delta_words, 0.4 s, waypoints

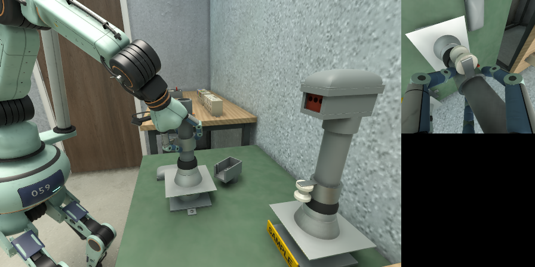R -52 208 514, 30 83 47, 45 -56 70, 55, tips 0 -34 145, 31 19 147, -31 20 147. Base. Camera 418, -1 35 94, 100 2 0

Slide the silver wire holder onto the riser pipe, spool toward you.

R down 34 away 1 tipnear 1 close 15t500503500i491496497m508494498 B500500500
